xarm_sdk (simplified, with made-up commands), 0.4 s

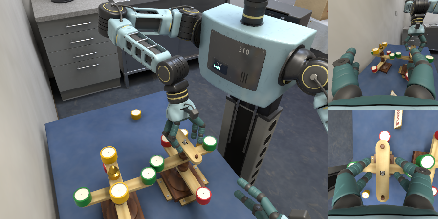R 353 39 229, 8 37 -92, 97 -25 -2, 52, tips 18 -34 131, 19 34 131, -19 33 131, -19 -34 131. L 498 278 331, 16 -99 -7, -98 -15 -13, 112, tips 19 66 131, 19 -66 131, -19 -66 131, -19 66 131. Base. Camera 760 390 808, -51 -57 -65, -74 68 -1
right.set_servo_cartesian([353.4, 38.9, 229.4, -178.7, -22.3, 75.0])
right.set_gripper_position(396)
right.move_thumb(18.4, -34.2, 131.4)
right.move_index(18.6, 34.1, 131.3)
right.move_middle(-18.6, 33.5, 131.0)
right.move_ring(-18.6, -34.4, 130.9)
left.set_servo_cartesian([497.6, 278.4, 331.1, -117.3, -81.4, -143.9])
left.set_gripper_position(850)
left.move_thumb(18.6, 66.1, 131.0)
left.move_index(18.6, -66.2, 131.0)
left.move_middle(-18.6, -66.2, 131.0)
left.move_ring(-18.6, 66.2, 131.0)
base.move(0.0, 0.0, 0.0)

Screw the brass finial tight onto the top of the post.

right.set_servo_cartesian([354.4, 26.2, 257.2, -177.4, -19.7, 68.5])
right.set_gripper_position(394)
right.move_thumb(18.4, -34.0, 131.3)
right.move_index(18.6, 33.7, 131.2)
right.move_middle(-18.6, 34.3, 131.0)
right.move_ring(-18.6, -34.4, 130.8)
left.set_servo_cartesian([497.5, 278.2, 331.2, -117.7, -81.3, -143.6])
base.move(0.0, 0.1, 0.0)
